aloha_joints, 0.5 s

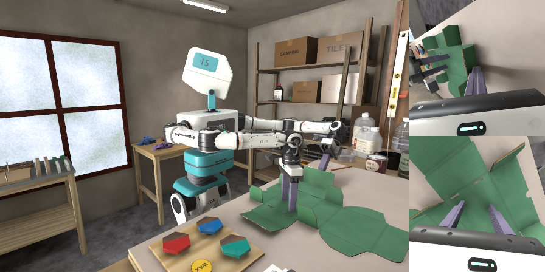R joints 94 9 -93 59 95 -90 2, 564 -50 51, 0 0 -100, -75 66 0, 69. L joints 82 44 -74 63 118 -85 17, 570 207 91, -2 -64 -77, 1 77 -64, 0. Torso joints 360. Base. Camera 956 -791 502, -75 62 -22, 64 77 -3
[1.433, 0.766, -1.293, 1.094, 2.065, -1.485, 0.296, 0.00, 1.641, 0.152, -1.618, 1.032, 1.651, -1.575, 0.028, 0.54, 0.360, 0.000, 0.000, 0.000]

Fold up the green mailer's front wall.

[1.553, 0.627, -1.338, 1.184, 2.006, -1.452, 0.550, 0.00, 1.629, 0.151, -1.623, 1.027, 1.649, -1.565, 0.026, 0.54, 0.360, 0.000, 0.000, 0.000]
